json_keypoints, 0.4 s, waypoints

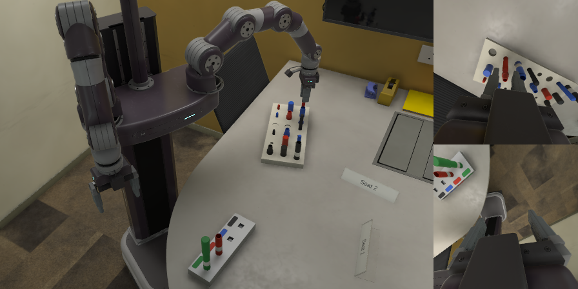R 341 -262 319, 0 0 -100, 0 -100 0, 94. L 61 685 132, -1 0 -100, 87 -50 -1, 30. Base. Camera 1148 -443 1184, -64 40 -65, 54 84 -1
{"right": {"points": [341.2, -261.7, 438.5, 341.1, -204.9, 318.4, 341.2, -318.9, 318.6]}, "left": {"points": [61.9, 684.9, 251.9, 82.7, 672.5, 131.8, 39.5, 697.5, 132.1]}, "base": [0.0, 0.0, 0.000]}

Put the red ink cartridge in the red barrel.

{"right": {"points": [341.3, -261.5, 438.6, 341.1, -204.8, 318.4, 341.1, -318.8, 318.7]}, "left": {"points": [59.6, 683.9, 227.7, 81.5, 672.0, 107.7, 38.0, 696.5, 107.7]}, "base": [0.0, 0.1, 0.000]}
